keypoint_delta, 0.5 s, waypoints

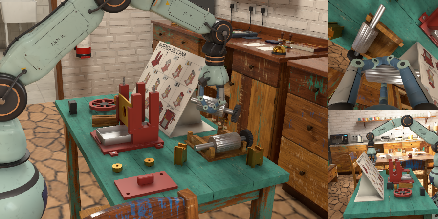R 163 409 1156, 1 100 2, -53 -1 85, 31, tips 0 -9 143, 5 -1 144, -48 30 147. Base. Camera 540, 1 34 94, 100 -2 0

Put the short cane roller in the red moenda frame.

R489465490460499495519500501t500529477i462481456m553466476
